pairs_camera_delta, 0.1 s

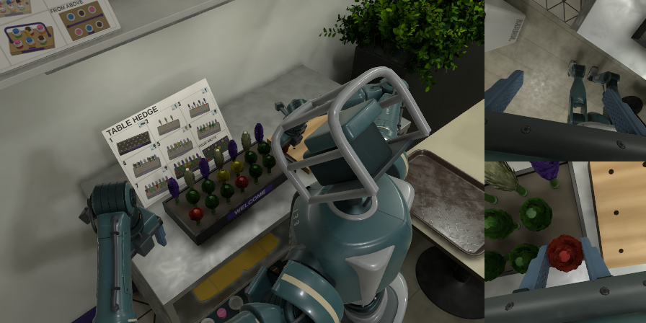R 137 -47 1327, -16 48 86, 75 -51 42, 42. L -210 211 815, 6 70 71, 53 -62 57, 110. Base. Camera 1897, -6 -70 -71

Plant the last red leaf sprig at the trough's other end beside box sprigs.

R: position x=+0 y=+4 z=+1 grip=-10 | L: position x=+0 y=+0 z=+0 | base forward=+0 left=+0 turn_left=+0.0
